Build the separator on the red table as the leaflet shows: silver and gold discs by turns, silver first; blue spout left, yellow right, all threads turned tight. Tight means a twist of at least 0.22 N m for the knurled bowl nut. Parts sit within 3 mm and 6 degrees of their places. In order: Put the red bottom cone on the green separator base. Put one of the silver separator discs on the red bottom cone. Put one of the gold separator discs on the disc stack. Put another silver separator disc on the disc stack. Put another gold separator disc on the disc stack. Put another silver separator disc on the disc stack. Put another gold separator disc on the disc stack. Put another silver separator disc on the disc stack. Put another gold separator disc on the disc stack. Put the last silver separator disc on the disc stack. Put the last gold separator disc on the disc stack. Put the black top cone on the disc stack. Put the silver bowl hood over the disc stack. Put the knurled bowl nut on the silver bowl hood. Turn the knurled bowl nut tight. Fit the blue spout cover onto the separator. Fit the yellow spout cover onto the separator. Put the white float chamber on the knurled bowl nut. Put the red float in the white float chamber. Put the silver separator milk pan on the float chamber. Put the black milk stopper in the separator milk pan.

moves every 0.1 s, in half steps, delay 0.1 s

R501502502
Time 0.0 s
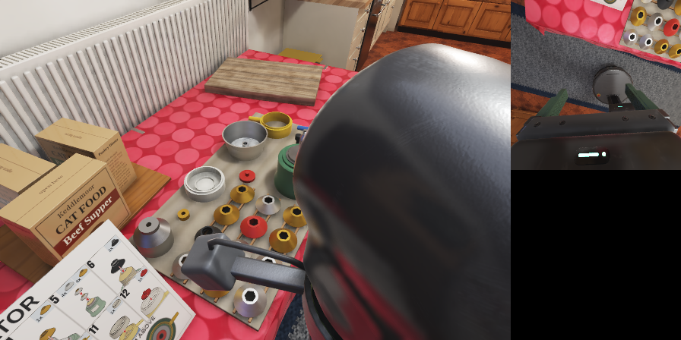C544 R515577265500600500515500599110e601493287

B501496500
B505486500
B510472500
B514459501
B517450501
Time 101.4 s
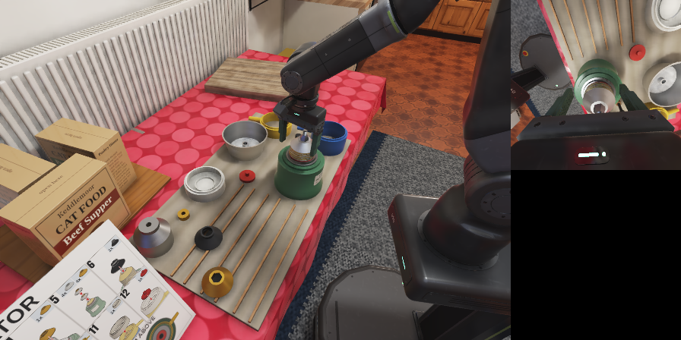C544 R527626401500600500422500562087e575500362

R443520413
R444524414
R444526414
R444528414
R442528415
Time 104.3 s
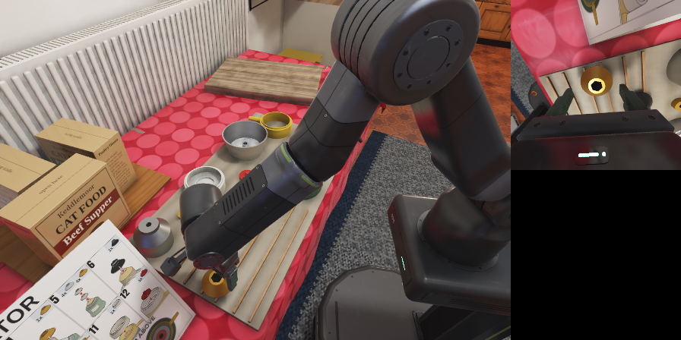C544 R477658327500600500421500562087e535528324

R500534503
R500544503
R501544502
R503536500
R503522500
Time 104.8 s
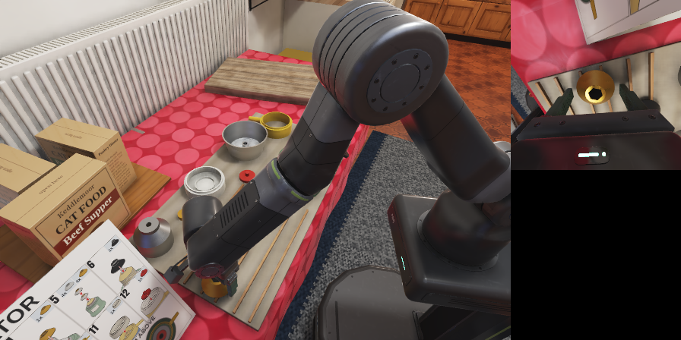C544 R477667327501600500421500562087e531533323

R501510502
hold
hold
R503500500500500500479
hold
hold
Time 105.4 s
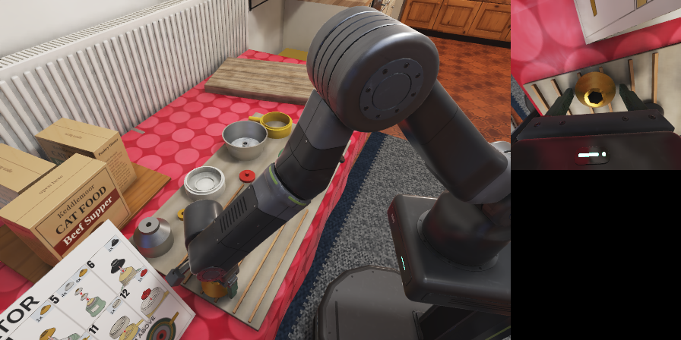C544 R477669328500600500421500562087e529535323

hold
hold
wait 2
R501500502498500501490
hold
hold
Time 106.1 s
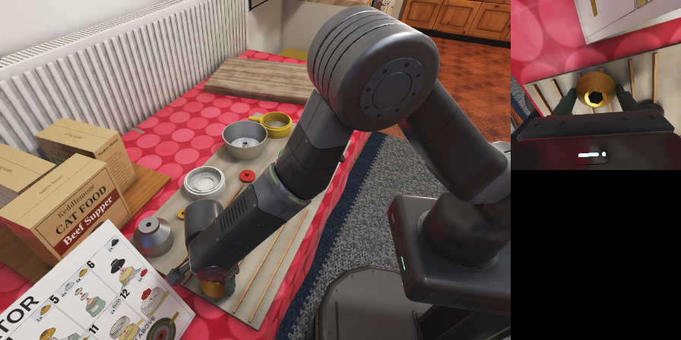C544 R477669328500600500421500562073e529535323

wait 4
R503486500
R505466503
R518450522500504500500
R529442543500508500500
R542438561500512500500
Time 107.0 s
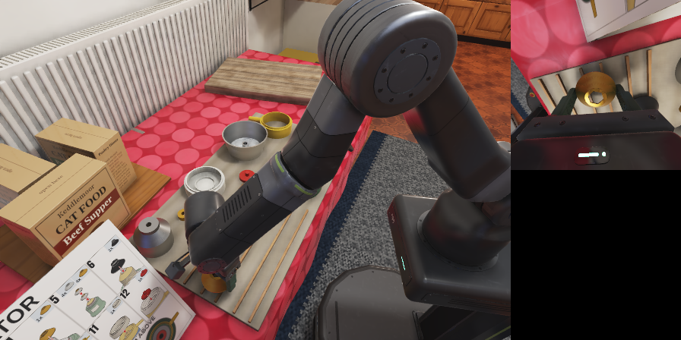C544 R478662329500600500422500563073e533530324

R549438571500514500500
R554440577502514499500
R555444579502514499500
R555446579500516500500
R555448579500516500500
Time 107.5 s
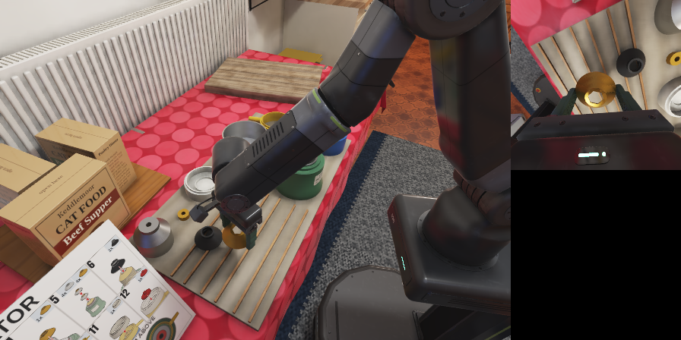C544 R491646348500600500430500572073e547515336

R555450579502516499500
R557452580502518499500
R557452580502518499500
R557452580500516500500
R558454582500516500500
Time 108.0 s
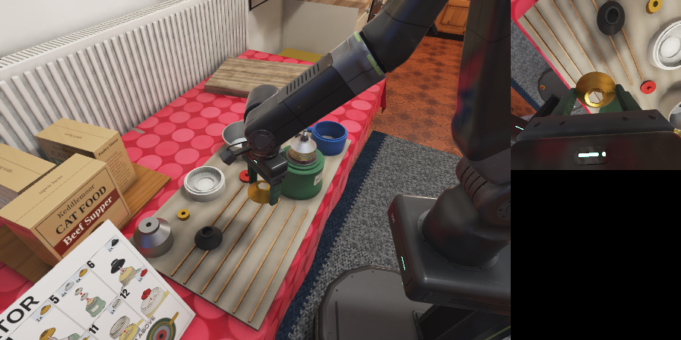C544 R506632370500600500443500582073e562504348

R558456582502516499500
R558458582502516499500
R559460583502516499500
R558462585502514499500
R556466583502514499500
